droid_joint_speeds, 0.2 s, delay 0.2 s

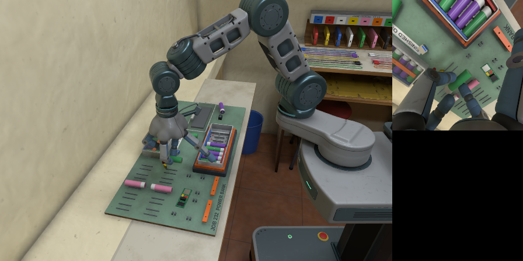R joints 42 -59 25 100 0 54 -61, 567 0 88, 1 0 -100, 23 97 0, 13, tips 0 -17 158, 126 0 136, 0 16 156, -20 0 125. Torso joints 563. Base. Camera 458 687 686, 4 -81 -59, -100 -2 -3

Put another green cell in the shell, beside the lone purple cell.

[0.49, -0.20, -0.47, 0.70, 0.00, -0.23, -0.28, 1.00, 0.000, 0.000, 0.000, 0.000, 0.000, 0.000, 0.000, 0.000, 0.000, 0.000, 0.000, 0.000, 0.000, 0.000, 0.000, 0.00]
